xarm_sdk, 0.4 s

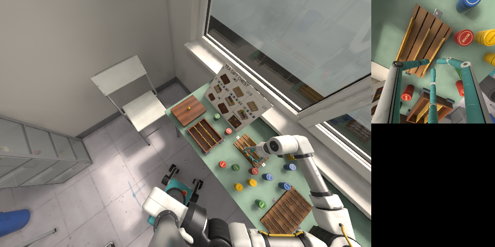R 554 -287 79, 0 1 -100, -92 40 0, 23, tips 0 -18 199, 15 9 199, -15 9 199. Base. Camera 258 18 907, 31 18 -93, 49 -87 -1
arm.set_servo_cartesian([553.5, -287.4, 79.3, 179.9, 0.6, -113.5])
arm.set_gripper_position(111)
arm.move_thumb(0.0, -18.1, 199.1)
arm.move_index(15.4, 8.7, 199.2)
arm.move_middle(-15.4, 8.9, 199.5)
base.move(0.0, 0.0, 0.0)

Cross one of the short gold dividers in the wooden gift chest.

arm.set_servo_cartesian([554.6, -293.3, 64.1, 180.1, 0.3, -113.4])
arm.set_gripper_position(110)
arm.move_index(15.5, 8.7, 199.1)
arm.move_middle(-15.7, 8.8, 199.0)
base.move(0.1, 0.1, 0.0)
